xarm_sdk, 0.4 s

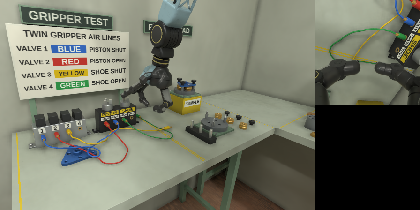R 717 -310 115, 20 -7 -98, 96 -18 21, 24, tips 0 -25 158, 30 123 159, 0 23 160, -30 124 157. Camera 417 326 369, 37 -87 -33, -91 -41 5
arm.set_servo_cartesian([716.7, -310.4, 115.0, 168.1, 2.2, 79.2])
arm.set_gripper_position(133)
arm.move_thumb(0.0, -24.6, 157.8)
arm.move_index(30.3, 123.0, 158.6)
arm.move_middle(0.0, 22.5, 159.8)
arm.move_ring(-30.3, 124.3, 157.4)

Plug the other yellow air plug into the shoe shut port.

arm.set_servo_cartesian([673.9, -363.4, 75.3, 170.1, 0.2, 58.6])
arm.set_gripper_position(132)
arm.move_thumb(0.0, -24.3, 157.7)
arm.move_index(30.3, 125.2, 156.8)
arm.move_middle(0.0, 22.7, 159.8)
arm.move_ring(-30.3, 125.0, 157.0)
